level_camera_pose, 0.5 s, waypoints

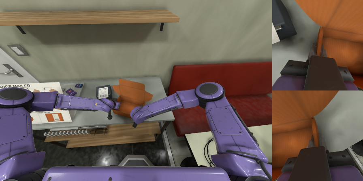R 52 640 344, 19 80 57, 95 -1 -31, 13. L -148 639 407, 18 80 57, 95 0 -31, 13. Base. Camera 662, 0 76 65, 100 0 0
R513660336519580557595499469013 L463660352518580557595500469013 B500500500

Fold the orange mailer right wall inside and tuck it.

R506663334526579556590501456004 L459662357526579555590501456004 B501500500
